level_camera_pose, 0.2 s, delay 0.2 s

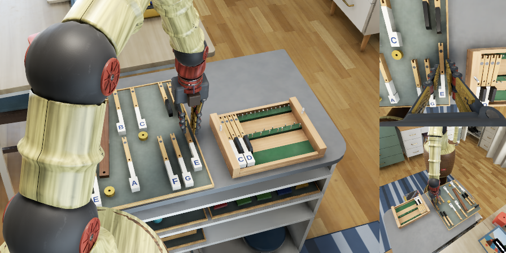R 4 972 863, -1 100 0, 96 1 26, 17. Base. Camera 1754, 0 75 66, 100 -1 0
R501743466499600500596501526017 B500500500

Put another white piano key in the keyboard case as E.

R500747465499600500596501526017
